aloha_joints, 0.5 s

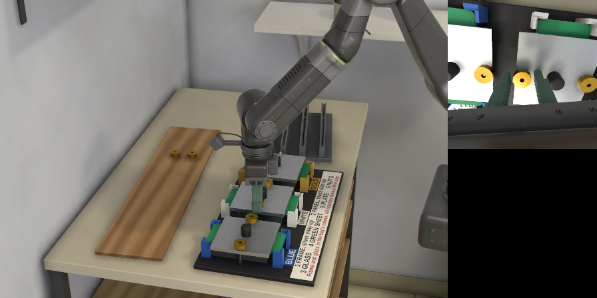R joints -32 46 89 0 45 -167, 513 205 69, -1 0 -100, 32 -95 0, 34. Torso joints 469. Base. Camera 17 1526 948, 35 -81 -47, -92 -39 -2
[-0.556, 0.803, 1.556, 0.000, 0.789, -2.907, 0.31, 0.469, 0.000, 0.000, 0.000]

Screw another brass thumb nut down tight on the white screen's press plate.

[-0.553, 0.800, 1.559, 0.007, 0.785, -2.611, 0.00, 0.469, 0.000, 0.000, 0.000]
